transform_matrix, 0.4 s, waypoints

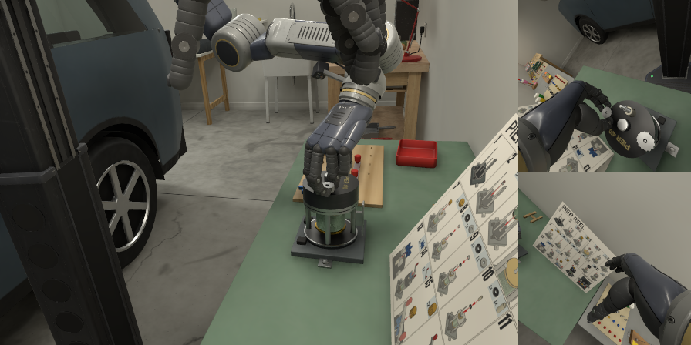R 370 -393 1247, 0 0 -100, 100 0 0, 96, tips 15 -12 123, 21 106 124, 4 106 125, -13 107 122, -28 104 102. L 434 -66 993, 0 0 -100, 70 72 0, 16, tips 15 -31 124, 24 -63 126, 6 -62 125, -10 -40 63, -21 -40 57. Base. Camera 389 -649 1288, -11 90 -42, 99 8 -8
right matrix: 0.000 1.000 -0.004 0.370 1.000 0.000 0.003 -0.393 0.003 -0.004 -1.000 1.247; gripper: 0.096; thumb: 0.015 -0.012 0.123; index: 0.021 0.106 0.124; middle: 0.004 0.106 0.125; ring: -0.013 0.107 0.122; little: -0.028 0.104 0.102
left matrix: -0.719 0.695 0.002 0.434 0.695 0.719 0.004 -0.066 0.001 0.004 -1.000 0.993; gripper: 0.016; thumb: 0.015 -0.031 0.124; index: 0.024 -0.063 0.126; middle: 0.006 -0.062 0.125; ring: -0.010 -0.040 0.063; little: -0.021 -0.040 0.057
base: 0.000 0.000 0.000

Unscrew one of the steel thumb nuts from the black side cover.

right matrix: 0.000 1.000 -0.003 0.368 1.000 0.000 0.003 -0.393 0.003 -0.003 -1.000 1.248
left matrix: -0.999 -0.042 -0.002 0.433 -0.042 0.999 0.005 -0.065 0.002 0.005 -1.000 0.993; gripper: 0.001; thumb: 0.016 -0.045 0.121; index: 0.023 -0.055 0.123; middle: 0.006 -0.055 0.122; ring: -0.010 -0.040 0.059; little: -0.020 -0.041 0.055
